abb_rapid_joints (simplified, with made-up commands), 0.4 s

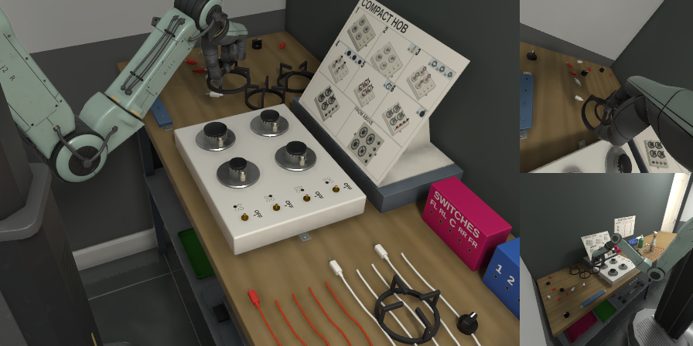R joints 57 12 116 19 -89 -22, 446 -399 964, 8 -5 -100, 88 -47 10, 17, tips 21 31 148, 21 81 149, 8 54 76, -13 51 67. Torso joints 677. Base. Camera -621 -313 1559, 76 -12 -64, -15 -99 1
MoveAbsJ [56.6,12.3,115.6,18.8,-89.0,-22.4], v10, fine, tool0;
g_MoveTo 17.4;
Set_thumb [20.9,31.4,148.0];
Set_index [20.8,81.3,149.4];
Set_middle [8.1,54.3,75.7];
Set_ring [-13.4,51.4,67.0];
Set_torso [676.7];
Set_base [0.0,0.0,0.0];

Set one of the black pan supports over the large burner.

MoveAbsJ [66.0,3.9,127.7,23.5,-95.0,-26.3], v300, fine, tool0;
g_MoveTo 2.3;
Set_thumb [23.5,54.2,141.0];
Set_index [24.2,58.5,142.4];
Set_middle [8.2,53.9,76.0];
Set_ring [-13.4,50.6,67.6];
